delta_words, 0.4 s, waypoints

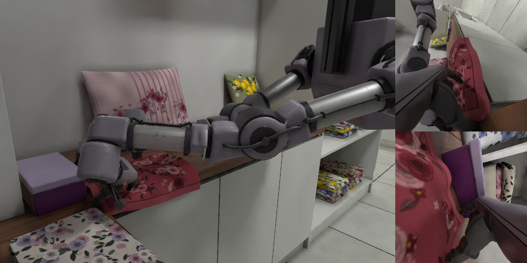R -341 359 821, -45 76 46, -76 -5 -65, 61, tips 14 -6 124, 25 98 126, 5 43 74, -11 40 66, -27 38 60. L -219 360 673, -50 76 41, -55 9 -83, 62, tips 13 6 124, 25 -98 125, 5 -44 74, -11 -40 66, -27 -38 59. Base. Camera 376, 0 27 96, 100 -1 0

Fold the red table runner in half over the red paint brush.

R right 6 down 5 away 5 tipaway 0 close 11t501508500i499494500m500500500r500500500l500500500 L right 6 down 4 away 6 tipaway 1 cw 1 tipright 1 close 14t502490500i499510500m500500500r500500500l500500499 B500500500
